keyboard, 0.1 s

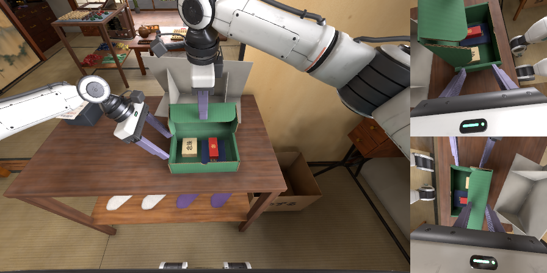R -7 316 374, 0 99 16, -3 -16 99, 41. L -133 443 336, 51 86 2, 1 1 -100, 79. Base. Head 0 50. Camera 1276, 0 77 64, 100 0 0

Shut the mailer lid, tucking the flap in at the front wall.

R> d1 f7 s8 x1
